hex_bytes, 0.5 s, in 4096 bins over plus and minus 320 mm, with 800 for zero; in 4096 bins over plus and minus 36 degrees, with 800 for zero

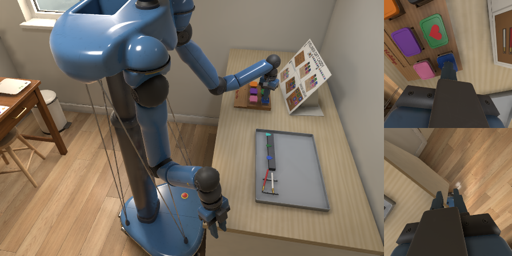R 76 880 463, 18 96 -22, -76 0 -65, 28. L 410 935 1297, 0 100 0, 78 0 -62, 0. Base. Camera 1840, -1 67 74, 100 1 0

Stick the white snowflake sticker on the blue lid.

800800800800800800B4780280381A800800800FFF800800800
